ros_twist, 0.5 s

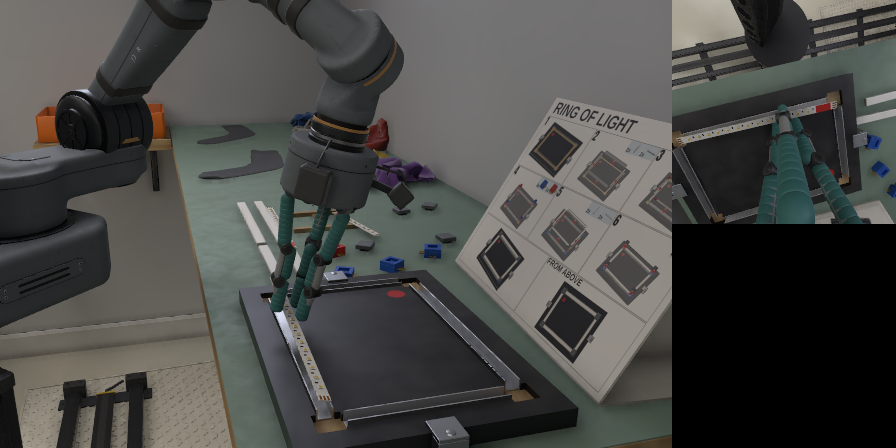R 176 -349 57, -11 23 -97, 26 95 19, 20. Base. Camera -425 -749 381, 83 47 -30, 50 -87 0

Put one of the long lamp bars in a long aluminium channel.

twist: {linear: {x: -0.002, y: 0.001, z: -0.010}, angular: {x: 0.01, y: 0.00, z: -0.01}}
gripper: {position: 0.015}
cmd_vel: {linear: {x: 0.000, y: 0.000}, angular: {z: 0.000}}
